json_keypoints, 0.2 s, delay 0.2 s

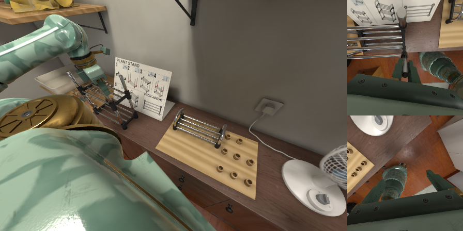R 341 -334 1052, 0 0 -100, -18 -98 0, 110. L 194 551 1075, 9 0 -100, 1 -100 0, 15. Base. Head 46 49. Camera 118 56 1379, 46 47 -75, 72 -70 0
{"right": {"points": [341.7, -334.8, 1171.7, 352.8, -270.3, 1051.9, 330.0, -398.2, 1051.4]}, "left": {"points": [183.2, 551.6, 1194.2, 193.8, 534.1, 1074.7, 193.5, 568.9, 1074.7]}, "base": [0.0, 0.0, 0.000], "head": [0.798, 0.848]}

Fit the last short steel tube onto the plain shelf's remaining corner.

{"right": {"points": [341.9, -334.9, 1171.6, 353.0, -270.3, 1051.8, 330.2, -398.3, 1051.3]}, "left": {"points": [183.2, 552.2, 1180.1, 193.7, 542.0, 1060.6, 193.6, 562.0, 1060.5]}}
